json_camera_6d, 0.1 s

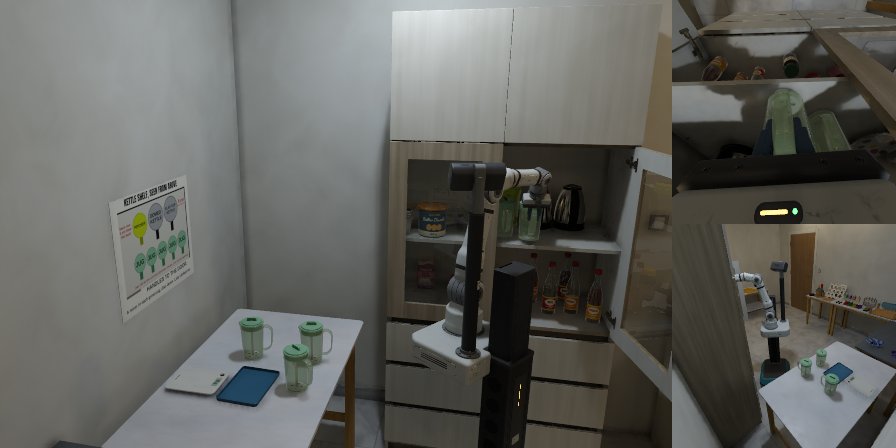R 885 -29 2494, 9 76 65, -98 -3 18, 24. Base. Camera 1255, -1 -96 -27
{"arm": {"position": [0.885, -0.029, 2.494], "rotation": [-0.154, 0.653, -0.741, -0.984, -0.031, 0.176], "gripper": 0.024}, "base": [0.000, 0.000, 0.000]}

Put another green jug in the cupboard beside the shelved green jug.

{"arm": {"position": [0.894, -0.042, 2.539], "rotation": [-0.153, 0.659, -0.737, -0.984, -0.032, 0.176], "gripper": 0.000}, "base": [0.000, 0.000, 0.000]}
